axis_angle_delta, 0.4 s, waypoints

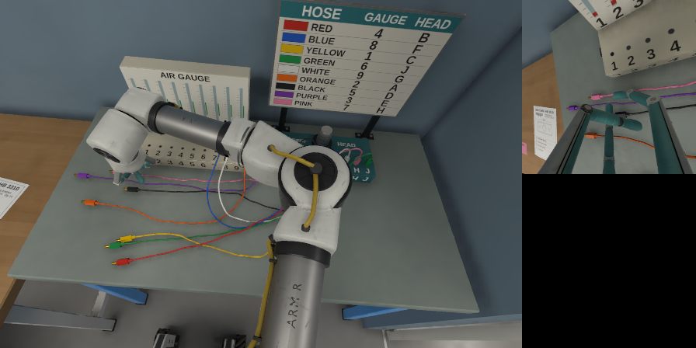R 623 167 56, 34 34 -88, -61 -63 -48, 44, tips 0 53 154, 13 8 200, -14 8 200. Base. Camera 236 -191 692, 54 -1 -84, 7 -100 6

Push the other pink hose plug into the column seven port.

position: 0.2 0.5 -0.5; thumb: 0.0 0.0 0.0; index: 0.1 0.1 0.0; middle: 0.0 0.1 0.0
base: 0.0 0.0 0.0
